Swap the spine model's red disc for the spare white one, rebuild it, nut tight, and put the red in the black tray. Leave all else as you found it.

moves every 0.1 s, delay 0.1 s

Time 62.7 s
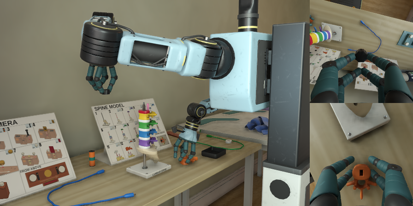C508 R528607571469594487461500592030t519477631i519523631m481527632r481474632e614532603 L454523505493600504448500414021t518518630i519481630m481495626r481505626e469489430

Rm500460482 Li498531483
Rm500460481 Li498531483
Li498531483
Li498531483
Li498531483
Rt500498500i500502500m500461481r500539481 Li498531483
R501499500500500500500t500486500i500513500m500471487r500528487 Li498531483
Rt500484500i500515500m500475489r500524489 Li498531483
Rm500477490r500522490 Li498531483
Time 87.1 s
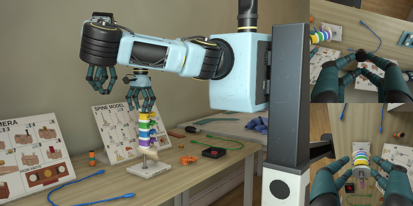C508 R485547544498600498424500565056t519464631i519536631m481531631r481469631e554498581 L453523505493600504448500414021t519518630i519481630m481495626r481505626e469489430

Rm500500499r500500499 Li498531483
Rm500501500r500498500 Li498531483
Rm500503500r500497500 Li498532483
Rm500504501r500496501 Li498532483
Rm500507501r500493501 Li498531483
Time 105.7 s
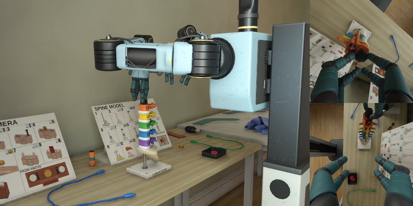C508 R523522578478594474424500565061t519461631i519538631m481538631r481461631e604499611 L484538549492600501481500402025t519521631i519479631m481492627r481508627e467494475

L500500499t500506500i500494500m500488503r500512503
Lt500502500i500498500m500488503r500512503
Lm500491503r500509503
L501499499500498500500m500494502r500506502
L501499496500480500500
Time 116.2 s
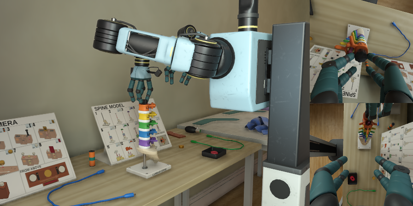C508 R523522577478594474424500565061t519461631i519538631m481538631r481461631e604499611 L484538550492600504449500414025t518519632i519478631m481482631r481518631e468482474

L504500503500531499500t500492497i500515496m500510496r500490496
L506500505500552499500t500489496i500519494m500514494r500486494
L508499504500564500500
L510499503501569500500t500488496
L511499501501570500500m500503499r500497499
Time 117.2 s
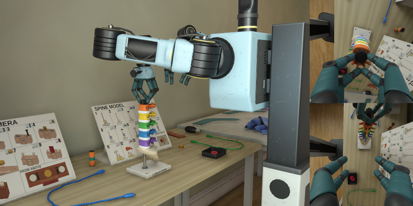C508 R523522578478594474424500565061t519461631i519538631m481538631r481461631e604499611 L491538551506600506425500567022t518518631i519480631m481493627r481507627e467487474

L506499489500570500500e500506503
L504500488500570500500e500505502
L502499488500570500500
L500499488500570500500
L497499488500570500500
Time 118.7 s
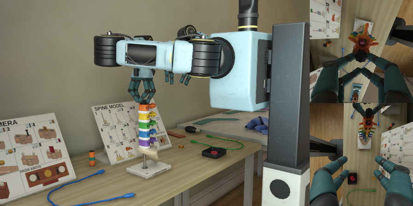C508 R524522578478594474424500565061t519461631i519538631m481538631r481461631e604499611 L485538544495600493573499432022t519519631i519480631m481493627r481507627e467492475

L495499507500570500500
L497499509501571500500
L499499508501563500500t500493498i500511497m500502500r500498500
L500499505501542500500t500499500i500502500m500501500r500499500
L500499502500521500500t500502500i500498500m500498500r500502500
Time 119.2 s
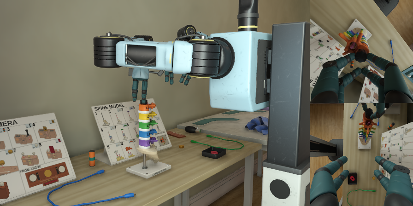C508 R523522577478594474424500565061t519461631i519538631m481538631r481461631e604499611 L484538548492600501487500401023t519519631i519479632m481493627r481507627e467492475

Lt500504500i500497500m500496500r500504500
L500500499500502500500t500506500i500494499m500490501r500510501
Lm500488503r500512503
Lt500502500i500499500m500488503r500512503
Li500501500
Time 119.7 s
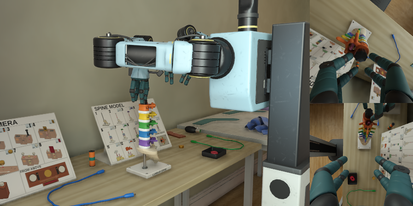C508 R523522577478594474424500565061t519461631i519538631m481538631r481461631e604499611 L483538548492600502481500402035t519525631i519474631m481481629r481519629e467493475

L501499499500498500500m500494502r500506502
L501499496500480500500
L501500492500456500500
L502500490500438500500
L504500489500429500500m500499500r500501500
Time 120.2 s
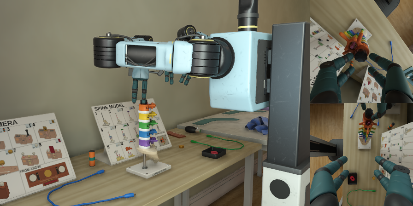C508 R523522577478594474424500565061t519461631i519538631m481538631r481461631e604499611 L484538547492600498522500402034t519525631i519475631m481476631r481524631e467492475

L506499490500426500500e501496502
L508499491499426500500
L509499493499426500500
L511500495500426500500
L512500497500426501500
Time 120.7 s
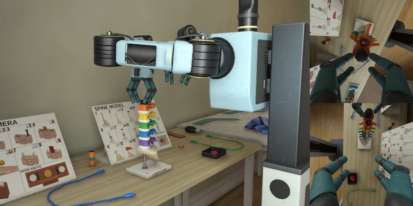C508 R523522577478594474424500565061t519461631i519538631m481538631r481461631e604499611 L486538543498600492594499465034t519525631i519475631m481475631r481525631e467491475

L512500499500426500500
L511499502500426500500
L510499504500425500500e500497499
L508499506500425500500e501494501
L507500508500426500500
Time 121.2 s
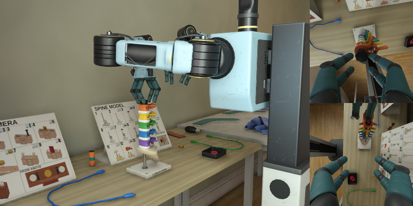C508 R523522577478594474424500565061t519461631i519538631m481538631r481461631e604499611 L491538545506600494564500576034t519525631i519475631m481475631r481525631e467491474

L504500509500426500500
L502499510500426500500
L500499509500426500500
L498499509500426500500
L495499508500425500500
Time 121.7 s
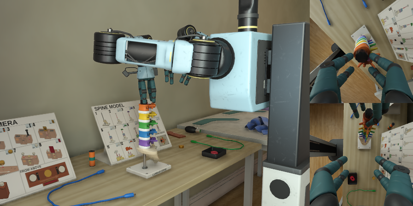C508 R523522577478594474424500565061t519461631i519538631m481538631r481461631e604499611 L492538549508600503460500592034t519525631i519475631m481475631r481525631e467489474

L493499507500425500500e501492499
L492500505500426500500e501491499
L491500503500426500500e501492499
L490499501501426500500e502491501
L490499499500426500500
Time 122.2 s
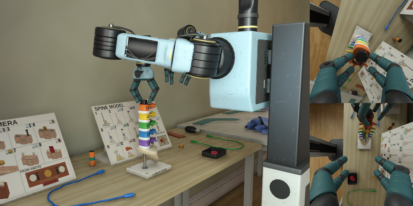C508 R523522577478594474424500565061t519461631i519538631m481538631r481461631e604499611 L489538552502600508401500516034t519525631i519475631m481475631r481525631e467486474

L490499496500426500500
L491500494500427500500t500496500i500504500m500504500r500496500
L493500493500439501500t500495500i500506500m500506500r500495500
L496499494500456501500t500495500r500495500
L498499496500475500500t500495500i500501500m500506500r500495500
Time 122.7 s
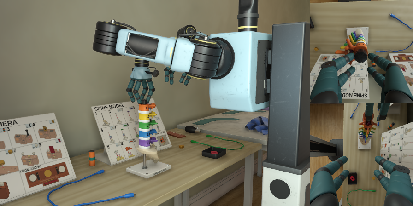C508 R523522577478594474424500565061t519461631i519538631m481538631r481461631e604499611 L484538550493600505440500420026t519520631i519478632m481480631r481521631e468483474

Lt500498499i500504499m500503499r500497499
Lt500495498i500510497m500508497r500492497
L501500499500501500500t500492497i500517494m500512495r500487495
L503499501500519500500t500491497i500518494m500513495r500487495
L505499504500542500500t500489496i500519493m500510496r500490496
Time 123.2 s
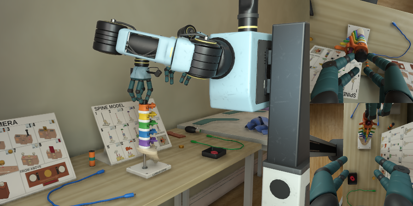C508 R523522578478594474424500565061t519461631i519538631m481538631r481461631e604499611 L484538550493600505443500418022t519519631i519480631m481492627r481508627e468483474

L507499504500559500500r500495498
L509499504501567500500m500504499
L510499502501570500500e499505500
L511499500501570500500
L511499498500570500500
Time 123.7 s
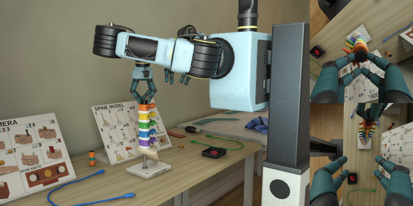C508 R523522578478594474424500565061t519461631i519538631m481538631r481461631e604499611 L487538552499600509401500489022t519518630i519480631m481494627r481507627e467485474

L511499495500570500500
L510499493500571500500
L509499491500571500500
L507499490500570500500
L505499489500570500500
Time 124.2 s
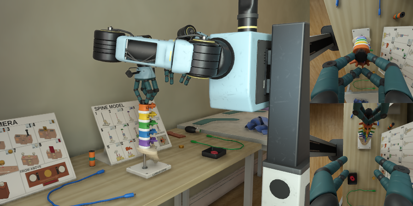C508 R523522578478594474424500565061t519461631i519538631m481538631r481461631e604499611 L492538550508600504450500587022t519519630i519480631m481494627r481507627e467489474

L503499488500570500500
L501499487500570500500e500503502
L498499488500570500500e500501501
L496499488500571500500
L494499490500571500500
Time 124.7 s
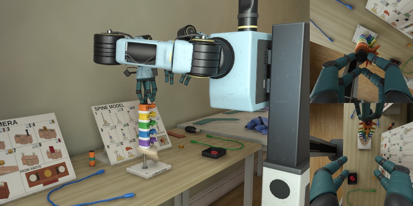C508 R523522578478594474424500565061t519461631i519538631m481538631r481461631e604499611 L492538545508600495551500586022t519519630i519481631m481494627r481507627e467490474

L493499491500570500500
L491499493500570500500
L490499495500570500500
L490499497500570500500
L490499499500570500500
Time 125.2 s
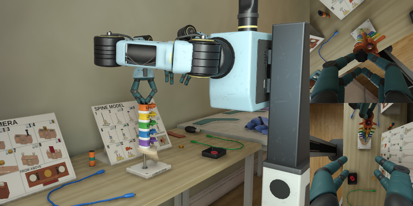C508 R524522578478594474424500565061t519461631i519538631m481538631r481461631e604499611 L488538543500600491600500498022t519519630i519481631m481494627r481507627e467492475

L490499501500570500500e500498499
L491499503501570500500
L493499505501570500500
L494499507500571500500
L496499508500571500500
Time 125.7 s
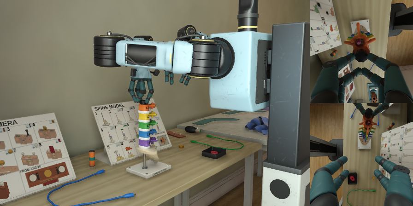C508 R523522578478594474424500565061t519461631i519538631m481538631r481461631e604499611 L484539545493600496548500412022t519519630i519480631m481494627r481507627e467492475

L498499508500569500500t500490497i500515495m500503498r500497499
L500499506500553500500t500496499i500506498m500501499r500499499
L500499503500531500500t500501500i500499500m500499500r500501500
L500499501500513500500t500503500i500498500m500497500r500503500
Lt500505500i500496500m500495501r500505501
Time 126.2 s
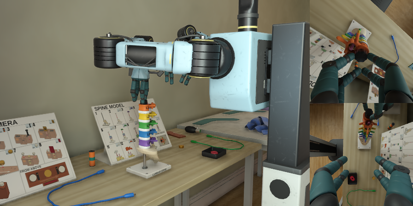C508 R523522577478594474424500565061t519461631i519538631m481538631r481461631e604499611 L483538548492600501481499402026t519520631i519478631m481493627r481508627e467493475

Lt500506500i500495499m500488502r500511502
Lt500503500i500497499m500487503r500512503
Li500499500m500488503r500511503
Lm500492502r500507502
L501500497501492500500r500505501
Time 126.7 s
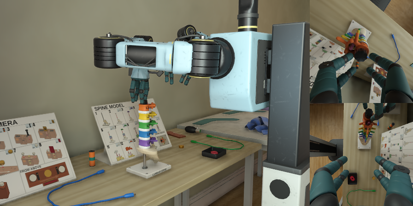C508 R523522577478594474424500565061t519461631i519538631m481538631r481461631e604499611 L483538548492600501481499402034t519525631i519474631m481478630r481522630e467493475

L501500494501471500500
L502500491500450500500m500498500
L503500490500437500500
L504500490500432500500e501496502
L506500491500431500500
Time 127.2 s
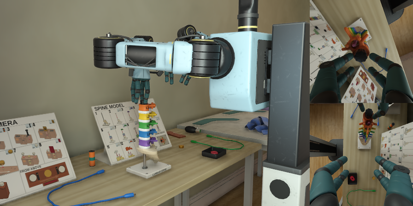C508 R523522577478594474424500565061t519461631i519538631m481538631r481461631e604499611 L484539545493600496547500412034t519525631i519474631m481475631r481525631e467493475

L508499491500431500500
L509499493500431500500
L510499495499431500500
L511500497499431500500
L511500499500431500500
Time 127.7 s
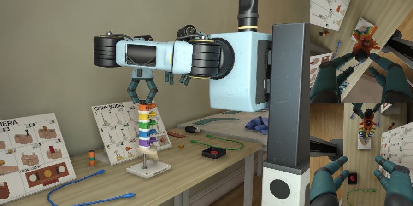C508 R523522577478594474424500565061t519461631i519538631m481538631r481461631e604499611 L488539543500600491600500496034t519525631i519474631m481475631r481525631e467492475

L510500501500432500500
L509499503500432500500e500496499
L508499505500431500500
L507499507500431500500
L506500508500431500500
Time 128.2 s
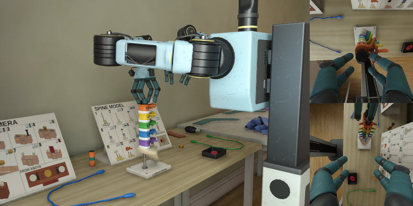C508 R523522577478594474424500565061t519461631i519538631m481538631r481461631e604499611 L492539545507600495555500583034t519525631i519474631m481475631r481525631e467491474

L504500509500431500500
L501500509500431500500
L499499509500431500500
L497499508500431500500e501493500
L496499507500431500500e501492499
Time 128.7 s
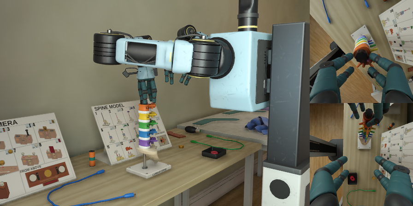C508 R523522577478594474424500565061t519461631i519538631m481538631r481461631e604499611 L492539549508600504456500590034t519525631i519474631m481475631r481525631e467489474

L494500506500431500500e501492499
L492500505500431500500
L491500503500432500500
L491499501500432500500
L491499498500431500500
